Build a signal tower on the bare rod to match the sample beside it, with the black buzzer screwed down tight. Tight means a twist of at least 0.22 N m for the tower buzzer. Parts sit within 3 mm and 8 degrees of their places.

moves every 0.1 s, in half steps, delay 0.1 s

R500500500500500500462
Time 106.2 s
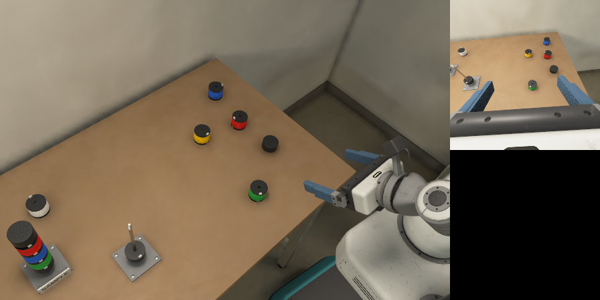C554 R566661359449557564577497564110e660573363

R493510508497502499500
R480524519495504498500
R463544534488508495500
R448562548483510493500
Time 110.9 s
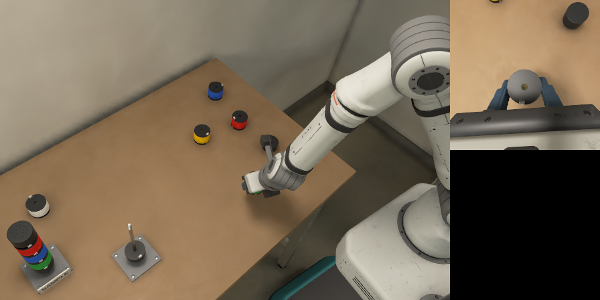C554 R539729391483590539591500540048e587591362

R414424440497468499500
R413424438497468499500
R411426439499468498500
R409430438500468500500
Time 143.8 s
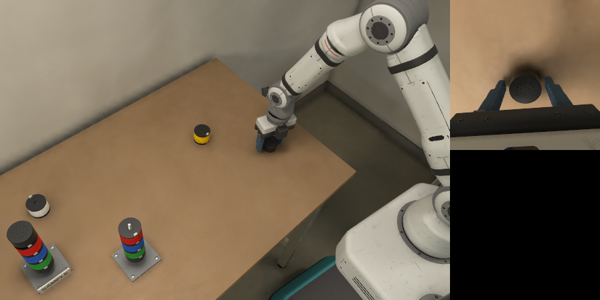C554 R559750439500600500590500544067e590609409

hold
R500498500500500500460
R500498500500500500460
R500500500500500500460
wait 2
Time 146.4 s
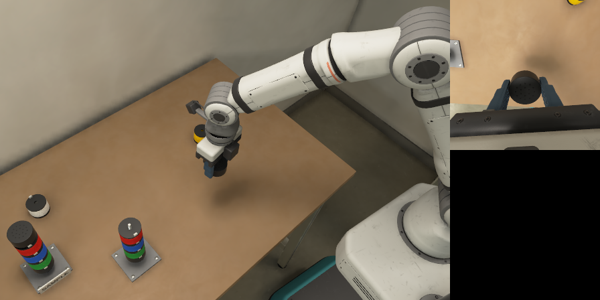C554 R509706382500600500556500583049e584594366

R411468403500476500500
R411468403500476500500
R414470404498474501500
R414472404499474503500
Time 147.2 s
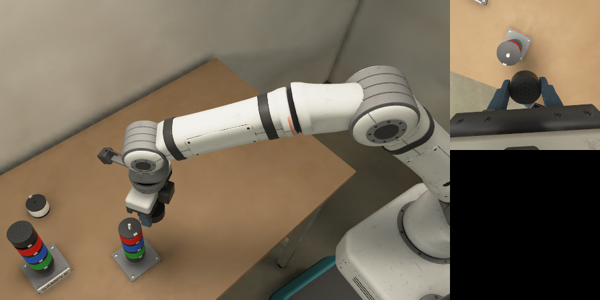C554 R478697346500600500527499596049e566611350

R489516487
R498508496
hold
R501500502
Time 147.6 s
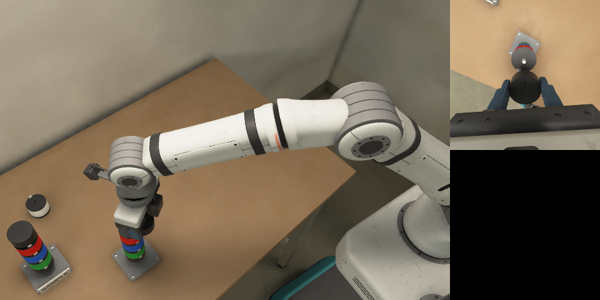C554 R476700343500600500525500597049e565613349

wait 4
R500500500
hold
hold
R485502505
R469502509
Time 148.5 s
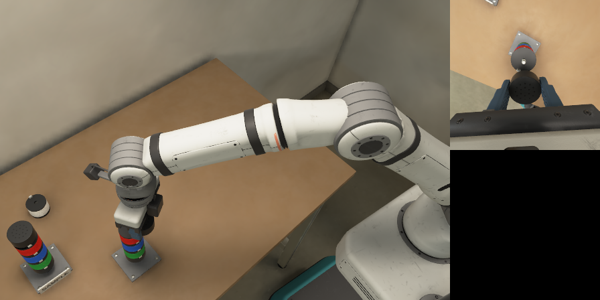C554 R476700344500600500525500597049e564614349

R459506512
R464510509
R479512506
R490514503
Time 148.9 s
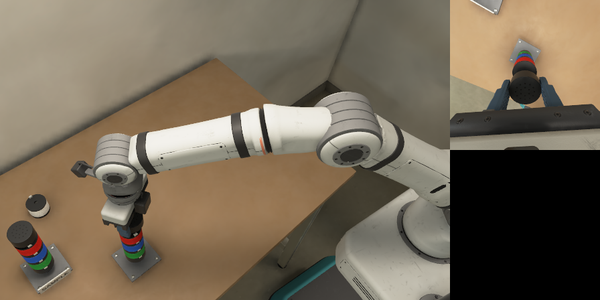C554 R468702346500600500525500597049e559622350

R498514501
R502516499
R500516500
R500510500
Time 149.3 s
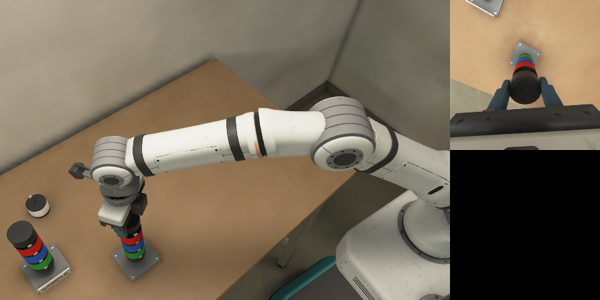C554 R468705346500600500525500597049e558623350

R499502498
hold
hold
R499502498500546500505
R498502501500594500500
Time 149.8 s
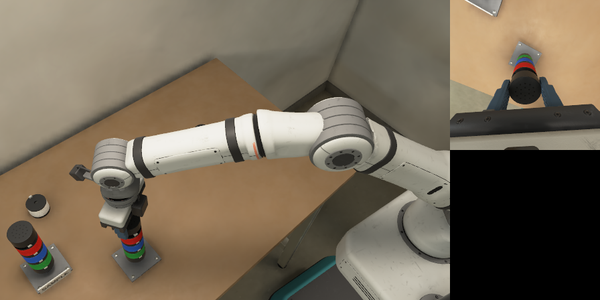C554 R468705346500600500527500596049e558623350

R498502501501620502500
R500502500501624502500
R500502500501624502500
R499502498500624500500
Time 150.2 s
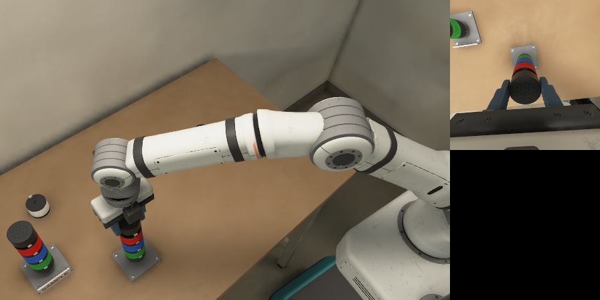C554 R468705346500600500593500536049e558623350

R499502498500624500500
R499502498501624502500
R499502498501624502500
R499502498501624502500
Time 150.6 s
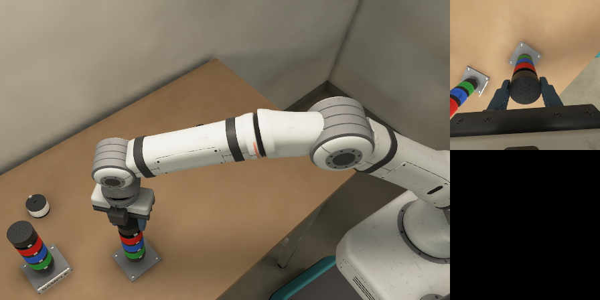C554 R468705346500600500593500463049e558623350

R499502498501624502500
R499502498501624502500
R499502498503624501500
R497502499502624499500
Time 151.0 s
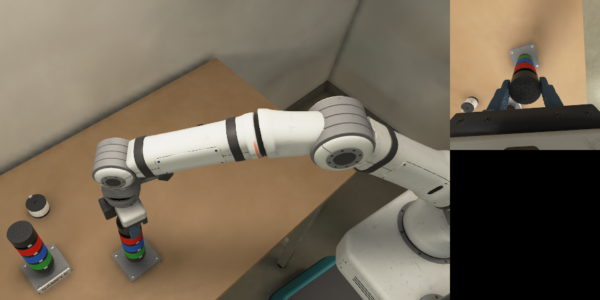C554 R469705346500600500522500402049e559623350

R497502499502622499500
R497502499501622502500
R497502499503624501500
R497502499502624499500
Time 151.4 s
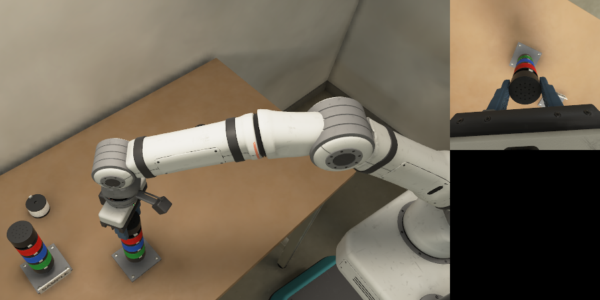C554 R469705346500600500450500413049e558623350

R497502499500624500500
R497502499500622500500
R497502499500622500500
R497502499502622499500
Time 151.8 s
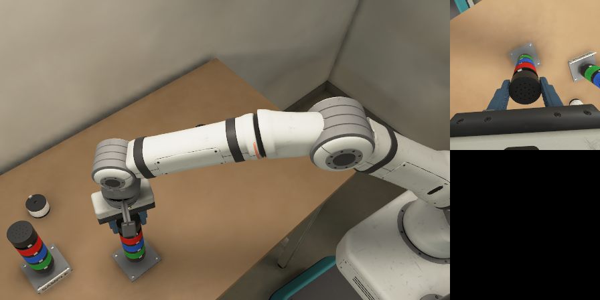C554 R468705346500600499402500481049e558623350

R497502499502624499500
R497502499500624500500
R498502501500624500500
R498502501500618500500
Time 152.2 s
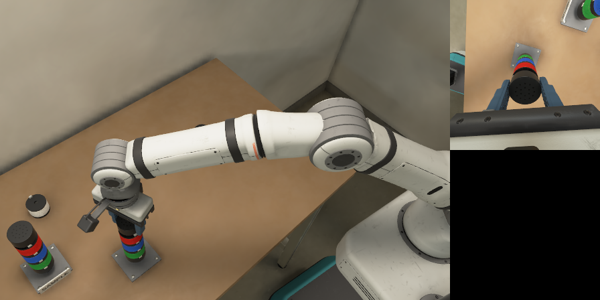C554 R468706346500600500429500570049e558623350

R498502501501598502500
R498502501500574500500
R497502499500542500500
hold
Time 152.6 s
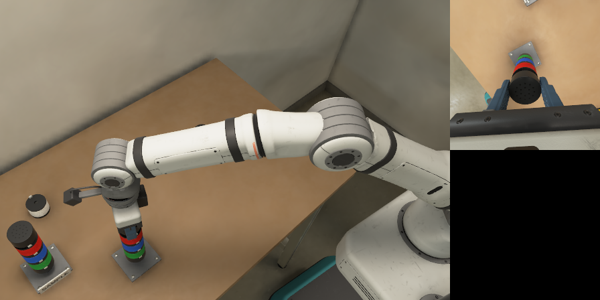C554 R468706346500600499474501596049e558623350

hold
hold
R500500500500496500510
R503500501500486500500
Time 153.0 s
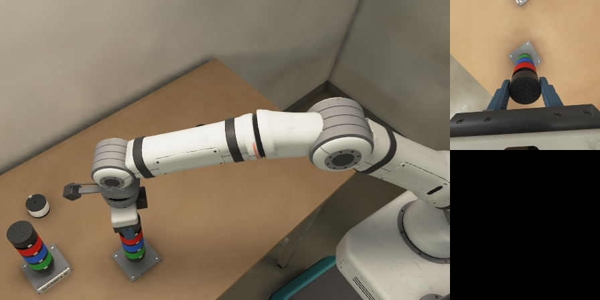C554 R468706346500600499476501597049e558623350

R503500501500448500500
R503500501500406500500
R500498500500380500500
R500498500500376500500
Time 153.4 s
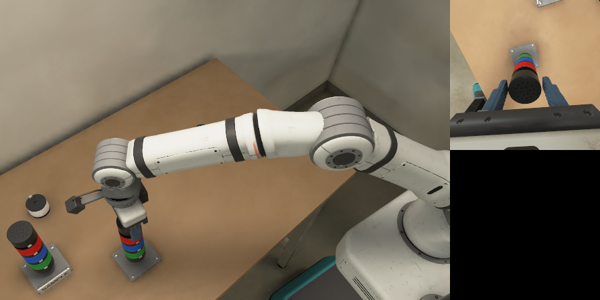C554 R468706346500600500429500570059e558623350

R500500500500376500500
R500500500500376500500
R500500500500374500500
R500498500500374500500
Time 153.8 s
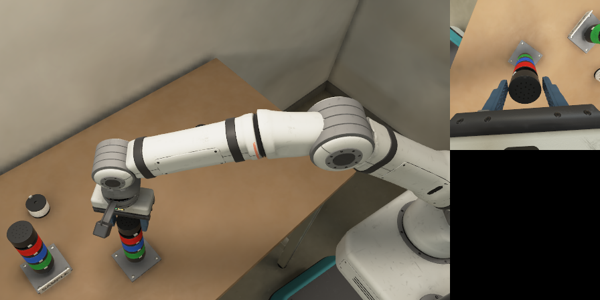C554 R468706346500600500400500491059e558623350

R500498500499376498500
R500500500499376498500
R500502500499376498500
R502500499500376500500
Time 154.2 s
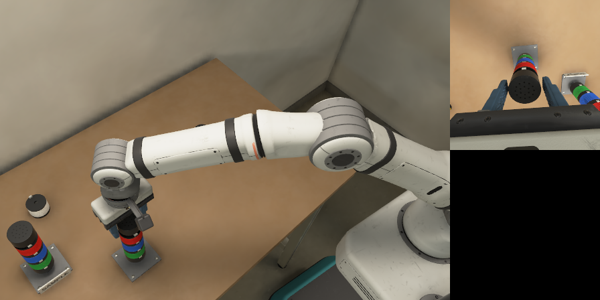C554 R468706346500600500443500418059e558623350

R502498499500376500500
R500498500500376500500
R500500500500376500500
R501500502500376500500
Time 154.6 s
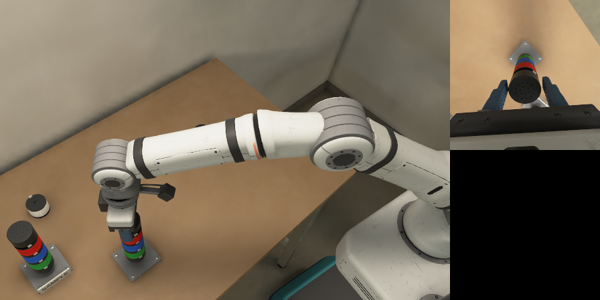C554 R468706346500600500526500403059e558623350

R500500500500374500500
R500500500499374498500
R500500500499376498500
R500500500500376500500
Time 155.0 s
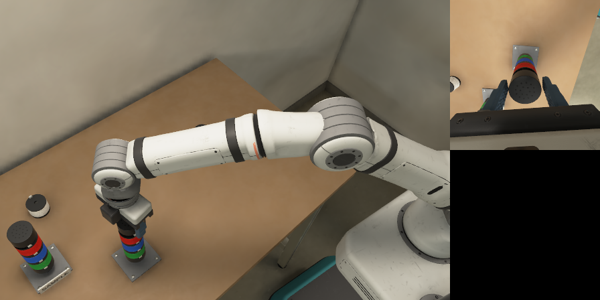C554 R468706346500600500591500458059e558623350

R500498500500376500500
R500500500500376500500
R500500500500376500500
R500500500500376500500
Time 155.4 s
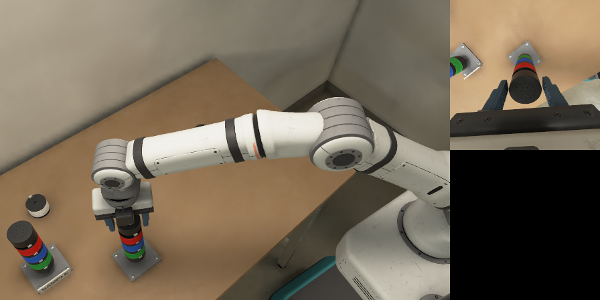C554 R468706346500600500586500551059e558623350

R502498499500376500500
R500500500500378500500
R500500500500398500500
R500500500499426498487
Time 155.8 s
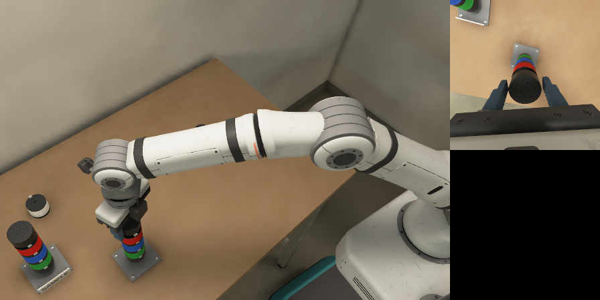C554 R468706346500600500532500595059e559622350

R500500500499462498500
R500500500500498500500
R500498500501550502500
R500498500500594500494
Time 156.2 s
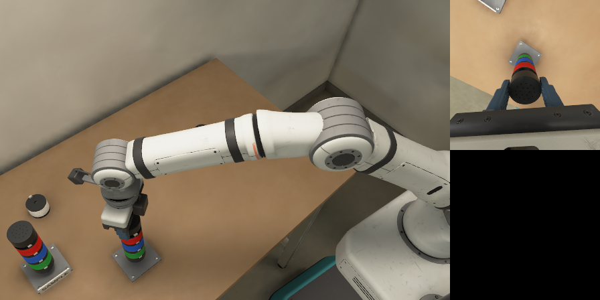C554 R468706346500600500528500596050e558623350

R502498499500620500500
R502498499501624502500
R500498500501624502500
R500498500501624502500
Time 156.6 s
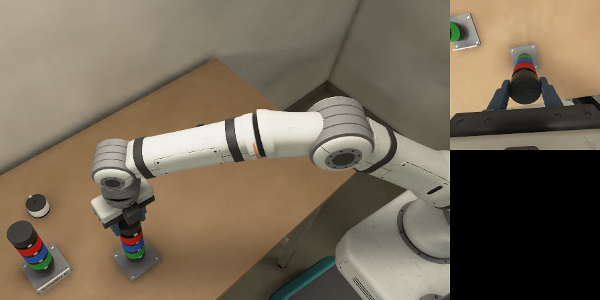C554 R468706346500600500590500543049e558623350

R500498500500626500500
R500498500501626502500
R500498500501626502500
R500498500500624500500
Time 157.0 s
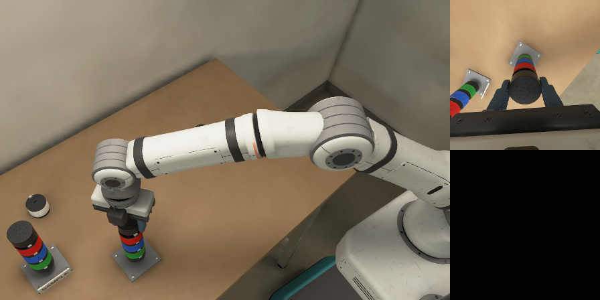C554 R468706346500600500591500458049e558623350

R500498500501624502500
R500498500503624501500
R500498500502626499500
R500498500502626499500
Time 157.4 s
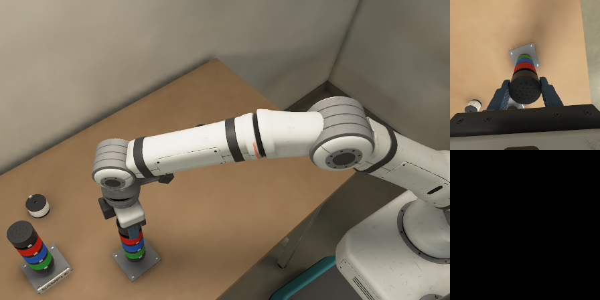C554 R468706346500600500526500404049e558623350

R500498500503624501500
R498498501503624501500
R498498501502624499500
R498498501502624499500
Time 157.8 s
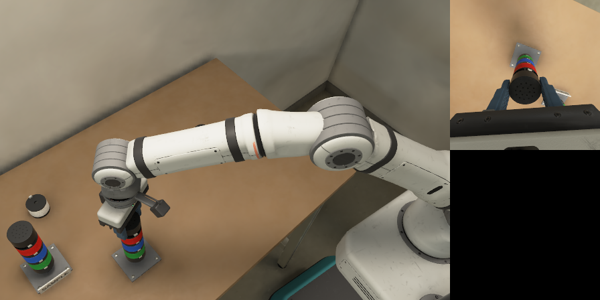C554 R468706346500600499443499418049e558623350

R498498501502624499500
R501498502502626499500
R501498502502626499500
R501498502502624499500
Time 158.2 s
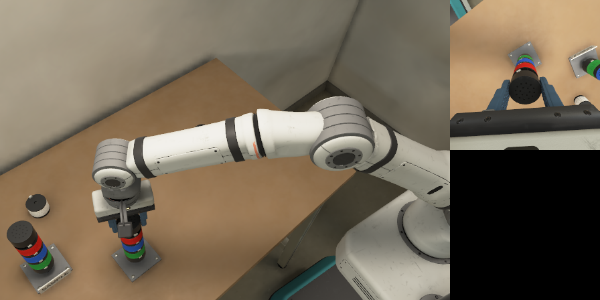C554 R468706346500600499400500491049e559623350

R501498502502624499500
R501498502502624499500
R501498502502626499500
R501498502502622499500
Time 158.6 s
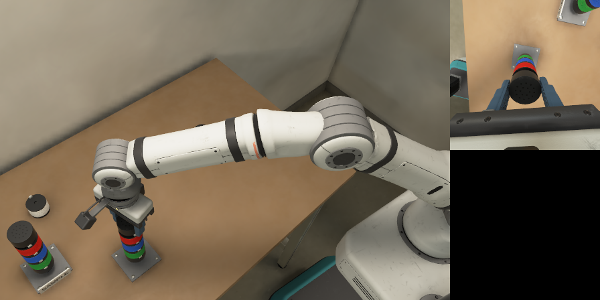C554 R468706346500600499429500570049e558623350

R501498502502600499500
R501498502500574500500
R501498502500542500500
hold
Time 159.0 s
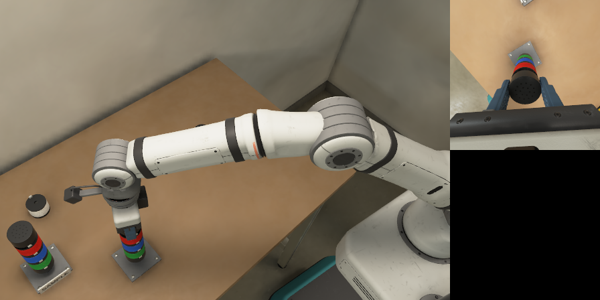C554 R468706346500600500476500597049e558623350

hold
hold
R501498502500496500510
R501498502500488500500
R501500502500448500500
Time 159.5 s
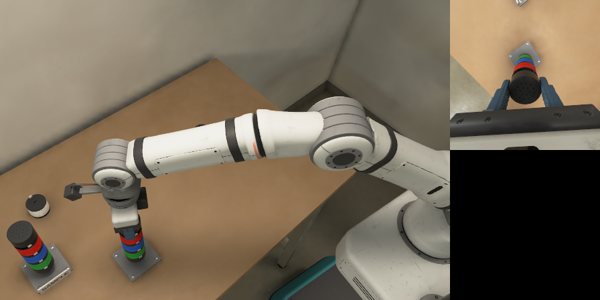C554 R468706346500600500475500597054e559623350

R502502499500404500500
R501500497500380500500
R501498497500376500500
R500500500500376500500
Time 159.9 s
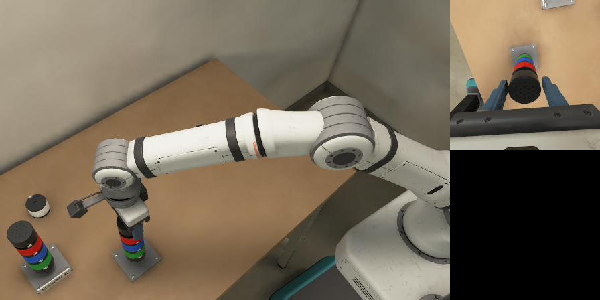C554 R468706346500600500422500562059e559622350

R500502500500376500500
R500500500499376498500
R500498500499374498500
R500500500500374500500
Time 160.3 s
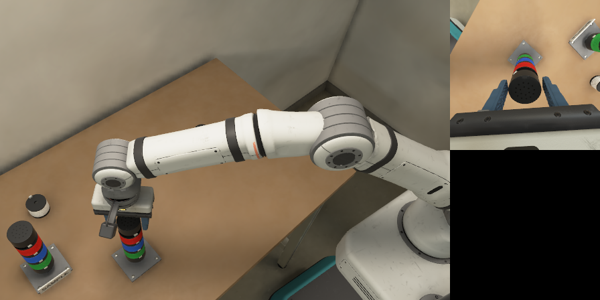C554 R468706346500600500405500470059e558623350

R500500500500376500500
R502498499500376500500
R500498500500376500500
R500498500500376500500
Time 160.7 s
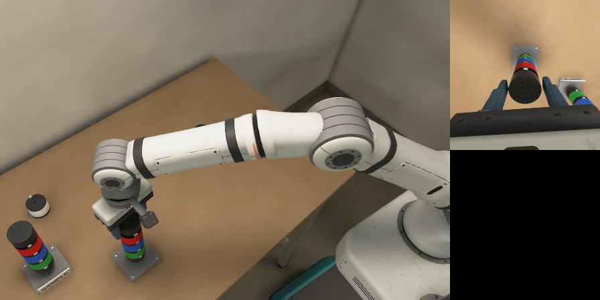C554 R468706346500600500452500412059e558623350

R500500500500376500500
R500500500500376500500
R500500500500376500500
R500500500500374500500
